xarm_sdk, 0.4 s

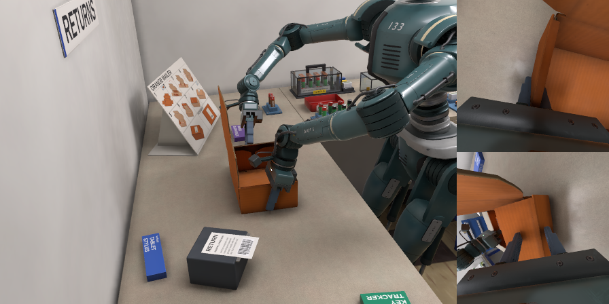R 512 -94 93, 13 68 -72, 3 -73 -68, 47. L 499 169 19, 31 0 -95, 1 -100 0, 9. Base. Camera 674 1203 681, -6 -90 -43, -99 11 -8
right.set_servo_cartesian([512.3, -93.8, 93.2, -136.7, -6.9, -4.0])
right.set_gripper_position(361)
left.set_servo_cartesian([499.1, 169.5, 19.1, 179.8, -17.8, 0.5])
left.set_gripper_position(70)
base.move(0.0, 0.0, 0.0)

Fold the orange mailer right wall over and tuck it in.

right.set_servo_cartesian([511.9, -77.8, 90.1, -144.1, -9.4, -4.4])
right.set_gripper_position(407)
left.set_servo_cartesian([500.3, 169.2, 9.1, 179.2, -19.8, 0.9])
left.set_gripper_position(52)
base.move(0.0, -0.1, 0.0)
